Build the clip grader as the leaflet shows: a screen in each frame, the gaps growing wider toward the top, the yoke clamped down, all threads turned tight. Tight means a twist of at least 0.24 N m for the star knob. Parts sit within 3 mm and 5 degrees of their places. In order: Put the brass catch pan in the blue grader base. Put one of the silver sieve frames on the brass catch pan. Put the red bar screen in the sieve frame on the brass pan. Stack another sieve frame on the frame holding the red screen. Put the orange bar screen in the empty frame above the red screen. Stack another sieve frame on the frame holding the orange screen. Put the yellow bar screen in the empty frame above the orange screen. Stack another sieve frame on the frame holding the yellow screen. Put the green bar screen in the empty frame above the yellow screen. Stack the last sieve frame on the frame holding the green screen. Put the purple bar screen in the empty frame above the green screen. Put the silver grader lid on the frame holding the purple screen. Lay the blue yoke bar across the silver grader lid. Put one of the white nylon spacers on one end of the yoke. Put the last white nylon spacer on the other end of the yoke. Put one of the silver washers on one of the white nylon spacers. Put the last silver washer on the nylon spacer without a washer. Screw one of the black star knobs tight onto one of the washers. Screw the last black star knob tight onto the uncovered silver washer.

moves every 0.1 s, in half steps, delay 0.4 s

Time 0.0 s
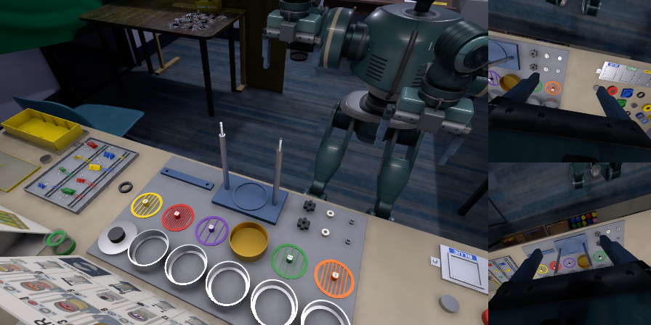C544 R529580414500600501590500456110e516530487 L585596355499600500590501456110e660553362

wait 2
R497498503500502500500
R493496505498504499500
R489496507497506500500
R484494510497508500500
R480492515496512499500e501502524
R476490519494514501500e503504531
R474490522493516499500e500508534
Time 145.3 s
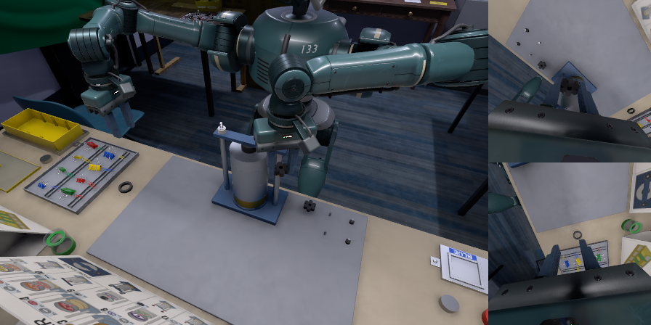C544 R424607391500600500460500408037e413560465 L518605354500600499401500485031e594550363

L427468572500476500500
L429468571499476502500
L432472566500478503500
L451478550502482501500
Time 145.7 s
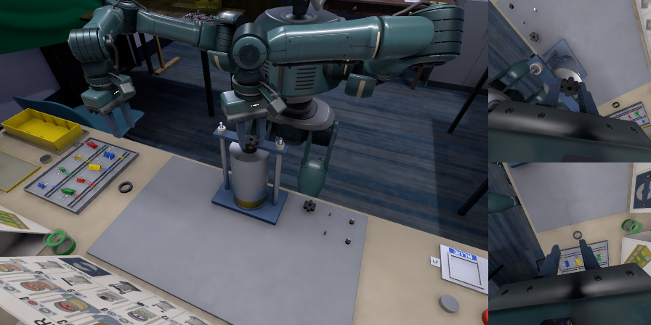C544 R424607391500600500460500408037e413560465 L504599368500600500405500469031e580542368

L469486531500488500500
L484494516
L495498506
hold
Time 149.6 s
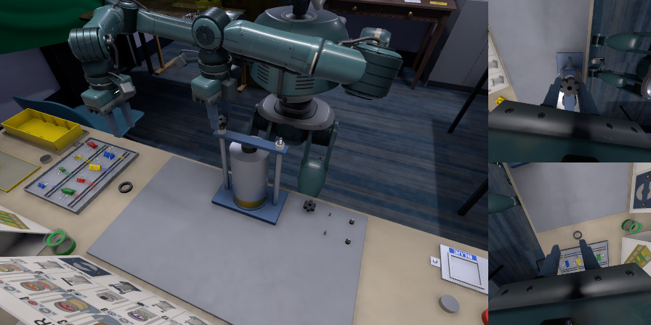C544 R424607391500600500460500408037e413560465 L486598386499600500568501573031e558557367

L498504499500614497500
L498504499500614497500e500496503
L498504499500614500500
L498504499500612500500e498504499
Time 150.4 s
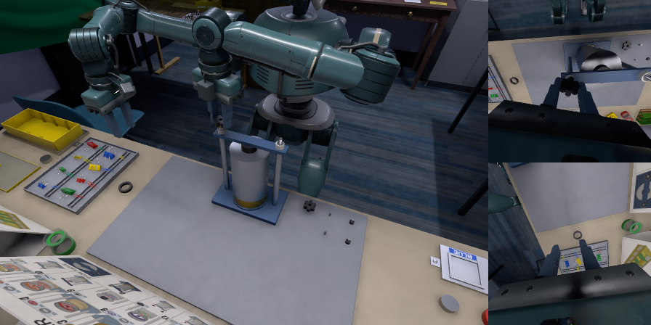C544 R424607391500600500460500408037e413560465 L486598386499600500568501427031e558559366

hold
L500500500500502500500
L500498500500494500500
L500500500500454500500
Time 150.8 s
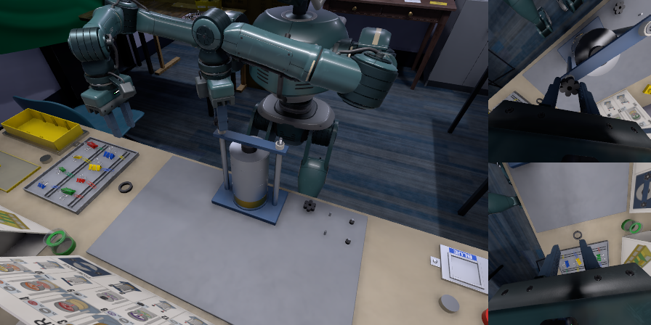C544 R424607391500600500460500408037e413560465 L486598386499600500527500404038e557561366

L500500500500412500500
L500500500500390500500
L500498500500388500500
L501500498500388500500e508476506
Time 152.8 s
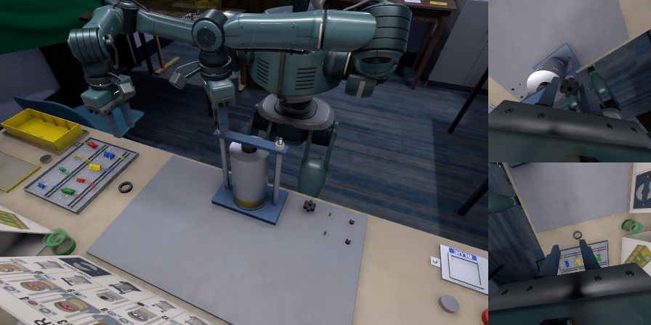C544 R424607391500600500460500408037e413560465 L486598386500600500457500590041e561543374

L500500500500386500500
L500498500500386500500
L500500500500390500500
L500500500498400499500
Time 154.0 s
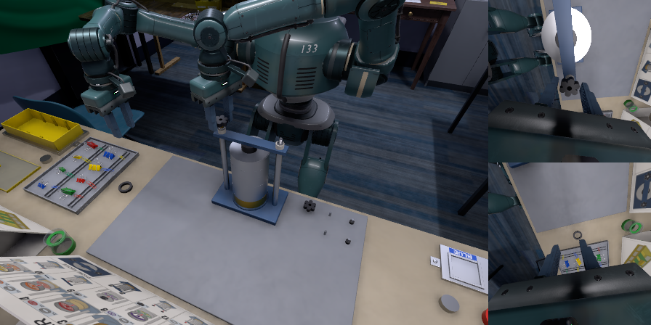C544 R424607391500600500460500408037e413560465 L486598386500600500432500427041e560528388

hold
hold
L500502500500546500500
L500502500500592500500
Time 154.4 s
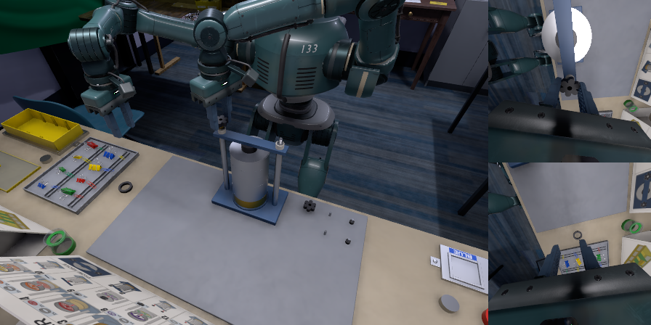C544 R424607391500600500460500408037e413560465 L486598386500600500432500427032e560528388

L500502500500612500500e504524470
L500502500500614500500
L498502499502616501500
L498502499502612501500
L498502499502612501500
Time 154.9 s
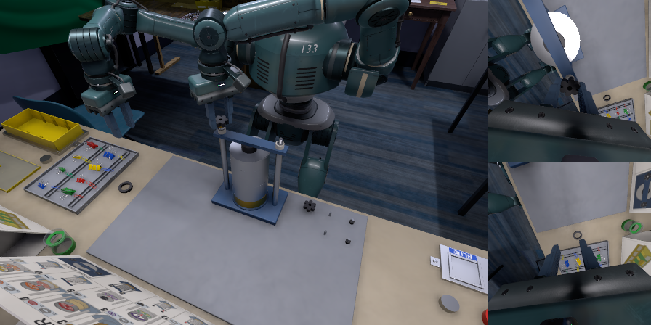C544 R424607391500600500460500408037e413560465 L486598386500600500408500461032e560530385

L498502499502614501500
L498502499503614500500e499526479
L498502499503612500500
L498502499503614500500
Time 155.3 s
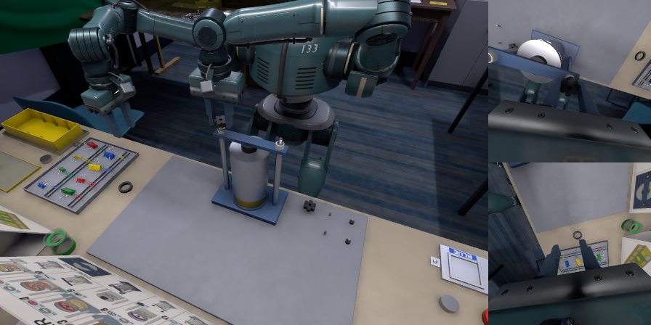C544 R424607391500600500460500408037e413560465 L486598386500600499405500533032e561536379

L498502499501612498500
L498502499501612498500
L498502499503614500500
L498502499501614498500
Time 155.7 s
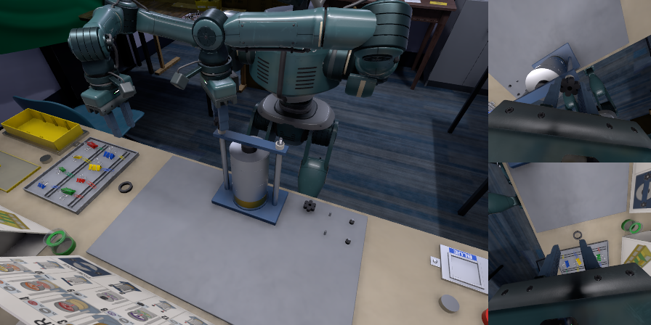C544 R424607391500600500460500408037e413560465 L486598386500600499470501595032e561542374

L498502499501616498500e495522491
L498502499501614498500
L498502499501612498500
L498502499501612498500
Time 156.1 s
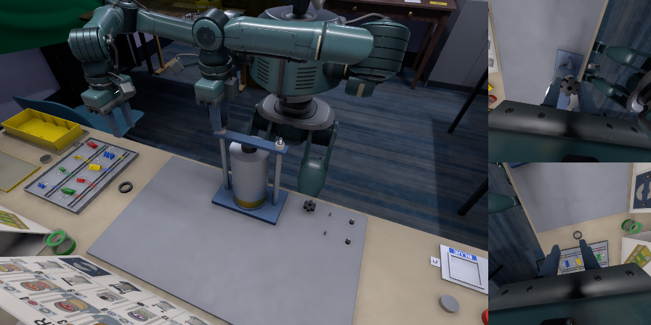C544 R424607391500600500460500408037e413560465 L486598386499600499549501587032e560548370

L498502499501614498500
L498502499501614498500
L498502499500614497500
L498502499500614497500e493514499
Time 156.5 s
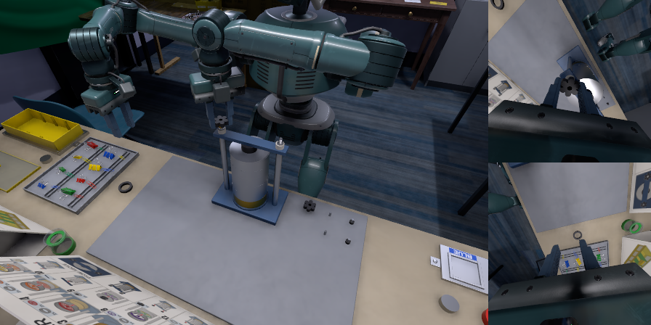C544 R424607391500600500460500408037e413560465 L486598386499600499598501522032e559553368

L498502499500608497500
L498502499500582497500
L498502499500552497510
L498502499498524499500
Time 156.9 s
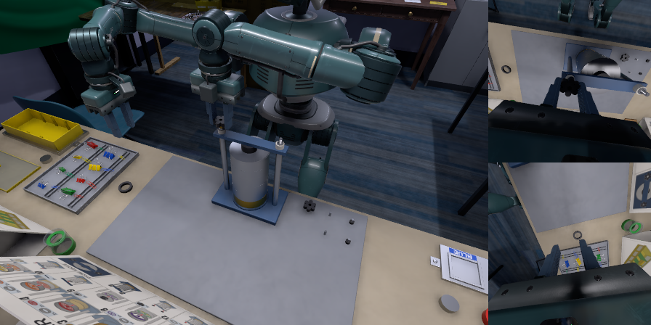C544 R424607391500600500460500408037e413560465 L486598386499600500582501443032e558558366

L500500500
hold
L502500501501492498500
L500500500500454500500
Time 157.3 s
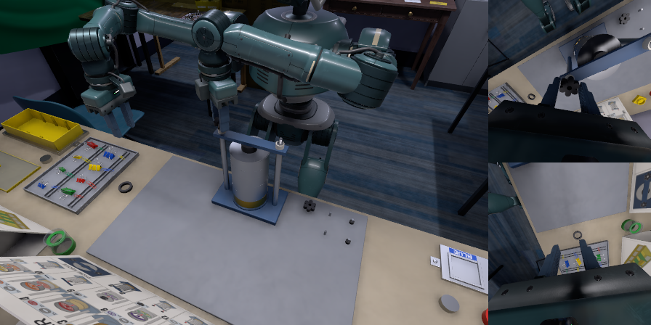C544 R424607391500600500460500408037e413560465 L486598386499600500542500409040e557561366

L500500500500412500500
L500500500500392500500
L500500500500386500500
L500500500500388500500e505476507
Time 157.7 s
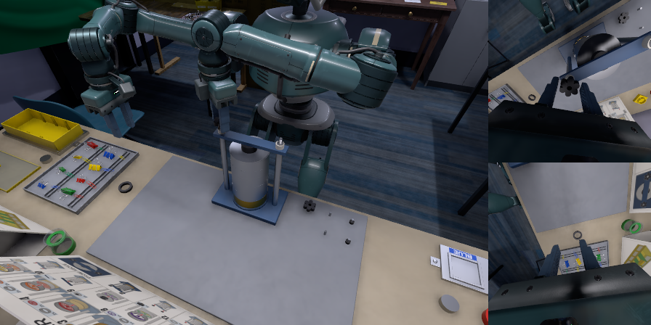C544 R424607391500600500460500408037e413560465 L486598386500600500543500410042e557561366

L500500500500388500500
L500500500500386500500
L500500500499388502500
L500500500500388500500
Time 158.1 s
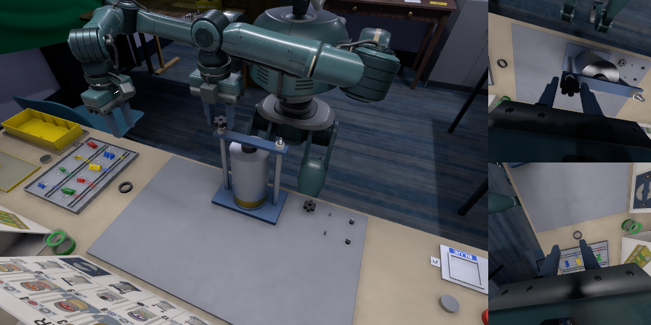C544 R424607391500600500460500408037e413560465 L486598386500600500592500460042e558558367

L502500501500386500500e505472512
L500500500498388499500
L500498500498386499500
L499500502500388500500
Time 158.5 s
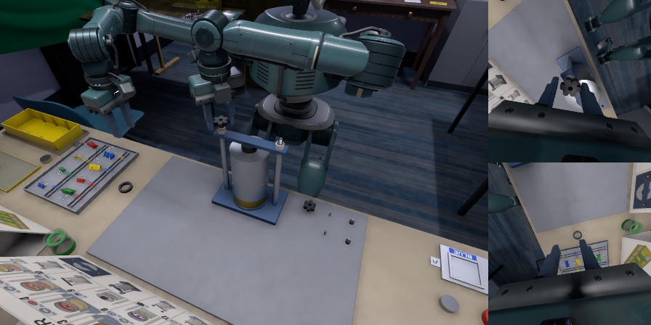C544 R424607391500600500460500408037e413560465 L486599386500600500591500540042e559553368

L500500500499386502500
L500500500499388502500
L500500500500388500500e505468519
L500500500500386500500
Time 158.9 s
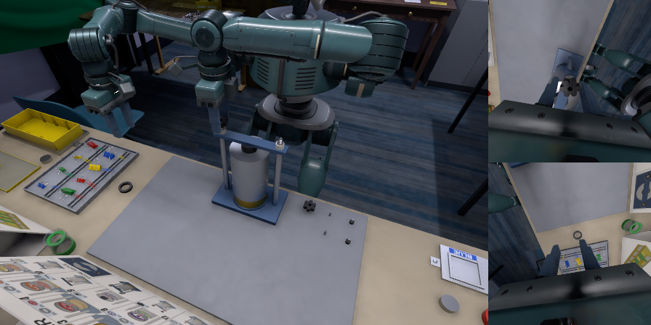C544 R424607391500600500460500408037e413560465 L486598386500600500532500595042e560548371

L500498500500388500500
L502500501500386500500
L500500500500386500500
L500500500498386499500
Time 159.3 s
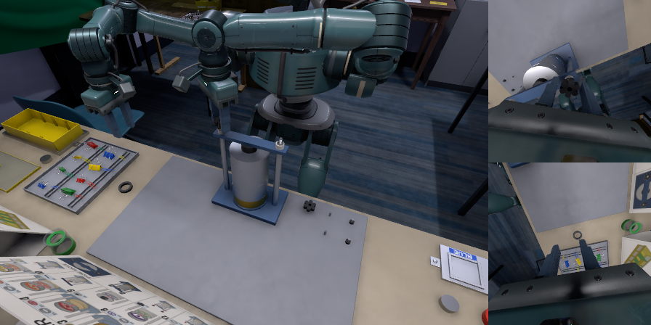C544 R424607391500600500460500408037e413560465 L486599386500600500443500582042e561542374

L500500500498386499500
L500500500500388500500e496468536
L500500500500390500500
L502498501500398500500
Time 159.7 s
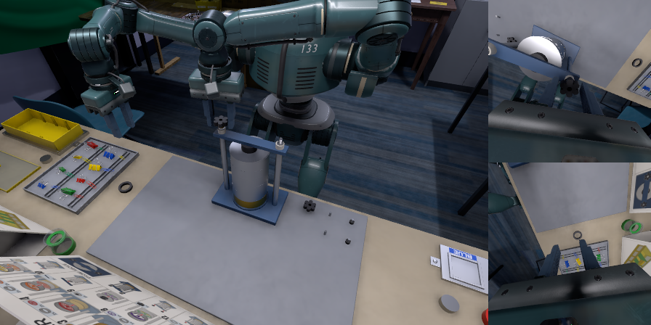C544 R424607391500600500460500408037e413560465 L486599386499600500403499523042e561536379

L500498500500416500500
L500500500500452500500
hold
L500500500500498500500
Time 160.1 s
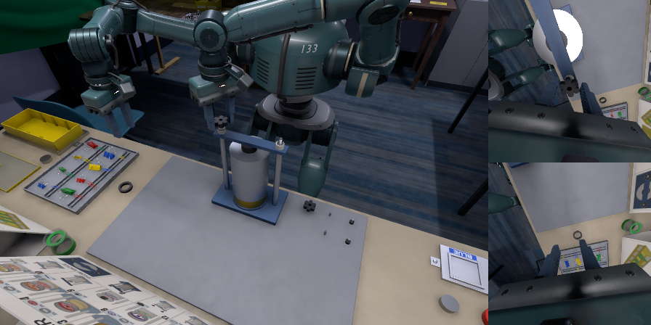C544 R424607391500600500460500408037e413560465 L486599386500600500422500437042e560530386

L500500500500500500460
hold
hold
hold
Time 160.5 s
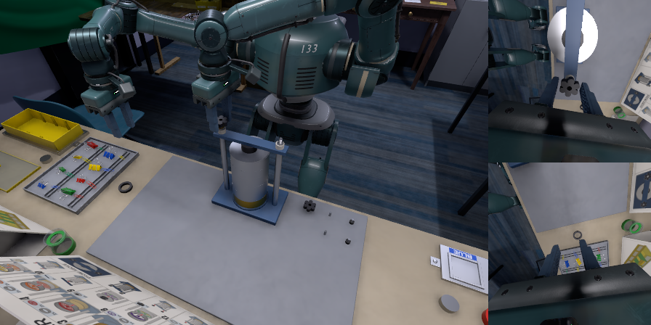C544 R424607391500600500460500408037e413560465 L486598386499600500445499417042e560527390

hold
hold
L500500500500544500500
L500500500500588500500
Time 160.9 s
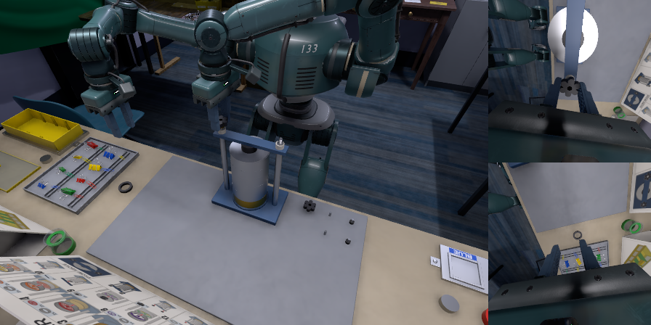C544 R424607391500600500460500408037e413560465 L486598386499600500445500417032e560527390

L500500500500608500500
L500500500500608500500
L500500500500610500500
L500500500500608500500
L498500499500608500500
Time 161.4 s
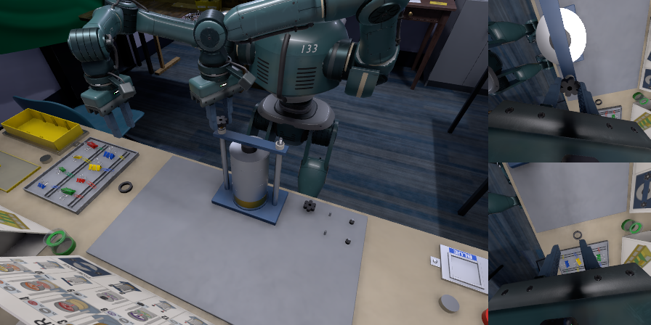C544 R424607391500600500460500408037e413560465 L486598386500600500416500445032e560529386

L498500499500608500500e499524479
L498500499500608500500
L498500499500606500500
L498500499501610498500
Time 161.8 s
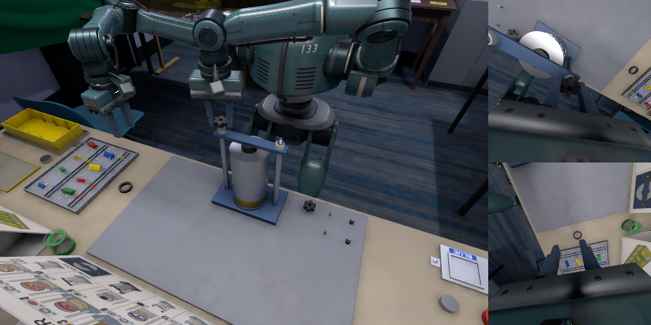C544 R424607391500600500460500408037e413560465 L486598386500600500402500521032e561536380

L498500499501608498500
L498500499500610500500
L498500499500610500500e497522487
L498500499501608498500
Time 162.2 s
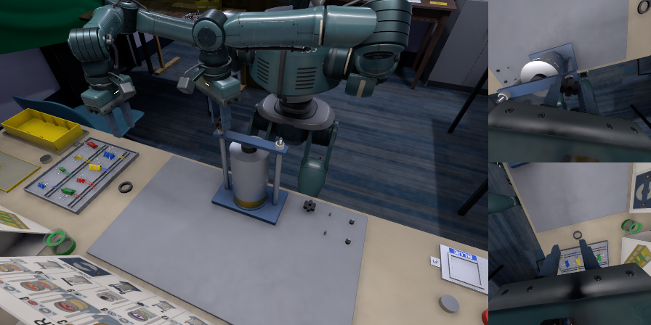C544 R424607391500600500460500408037e413560465 L486598386500600499438500579032e561541375

L498500499501606498500
L498500499501606498500
L498500499501610498500
L498500499501610498500
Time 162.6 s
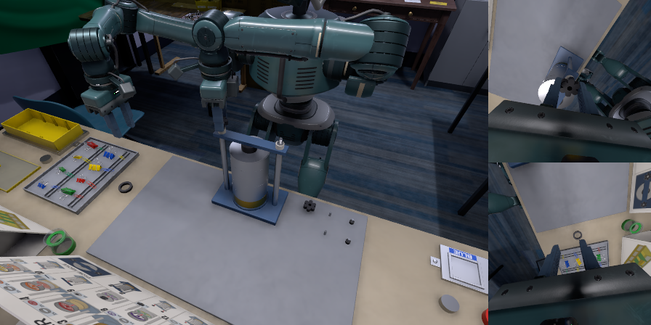C544 R424607391500600500460500408037e413560465 L486599386500600499514501599032e560547371

L498500499501610498500e494518495
L498500499501608498500
L498500499500608497500
L498500499500608497500
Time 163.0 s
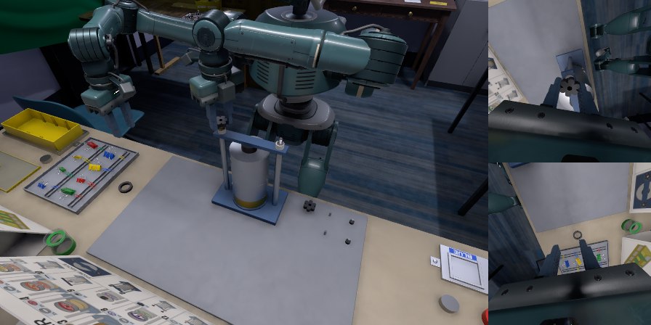C544 R424607391500600500460500408037e413560465 L486599386499600499586501552032e560552369

L498500499500610497500
L498500499500608497500
L498500499500602497500
L498500499500574497500
